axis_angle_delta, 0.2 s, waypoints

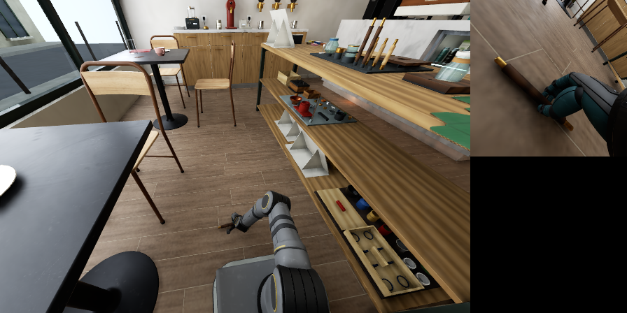R 494 74 14, -1 0 -100, 99 11 -1, 13, tips 13 27 104, 20 52 105, 5 53 105. Base. Head -9 41. Camera 23 146 1003, 74 -11 -66, -15 -99 0

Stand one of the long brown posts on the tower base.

position: 0.0 0.0 0.0; gripper: 0.0; thumb: 0.1 1.2 -0.4; index: -0.1 -0.7 -0.2; middle: 0.0 -0.5 -0.2
base: 0.0 0.0 0.0
head: 0.1 0.0
